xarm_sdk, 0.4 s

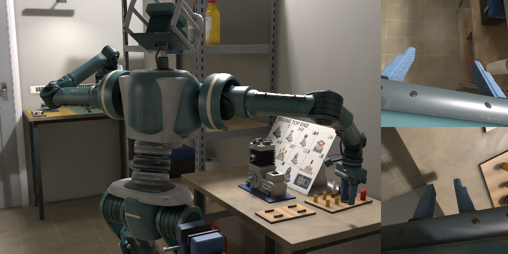R 325 -560 85, -1 5 -100, 67 74 3, 32. L 339 530 423, 46 49 -74, 72 -69 0, 95. Base. Camera -1178 -864 612, 83 52 -18, 53 -85 -1
right.set_servo_cartesian([325.1, -560.4, 85.3, 178.4, -2.1, 138.1])
right.set_gripper_position(247)
left.set_servo_cartesian([339.4, 529.6, 422.8, -179.8, -42.1, 46.3])
left.set_gripper_position(734)
base.move(0.0, 0.0, 0.0)

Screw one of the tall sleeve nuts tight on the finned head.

right.set_servo_cartesian([353.0, -524.6, 77.2, 177.2, -3.3, 142.2])
left.set_servo_cartesian([339.3, 529.6, 422.1, -179.7, -42.0, 46.3])
base.move(-0.2, -0.1, 0.0)
